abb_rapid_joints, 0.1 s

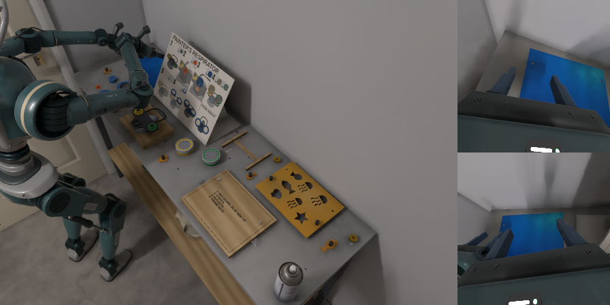R joints 67 18 -67 76 -155 69 64, 687 -84 140, 75 -1 -66, -10 -99 -11, 88. L joints 78 11 -99 41 -103 26 23, 753 84 53, 69 -28 -66, -32 -94 7, 70. Torso joints 420. Base. Camera -356 -1050 1049, 56 31 -77, 48 -88 0
T_ROB_R: MoveAbsJ [67.4,17.5,-66.5,75.6,-154.7,69.5,64.4], vmax, fine, tool0;
T_ROB_R: g_MoveTo 88.0;
T_ROB_L: MoveAbsJ [77.8,11.5,-99.5,41.0,-103.2,25.5,23.3], vmax, fine, tool0;
T_ROB_L: g_MoveTo 70.0;
Set_torso [419.9];
Set_base [0.0,0.0,0.0];

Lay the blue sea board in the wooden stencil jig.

T_ROB_R: MoveAbsJ [69.5,13.6,-77.8,67.9,-156.5,68.7,77.8], vmax, fine, tool0;
T_ROB_L: MoveAbsJ [77.9,11.5,-99.5,41.1,-103.3,25.6,23.4], vmax, fine, tool0;
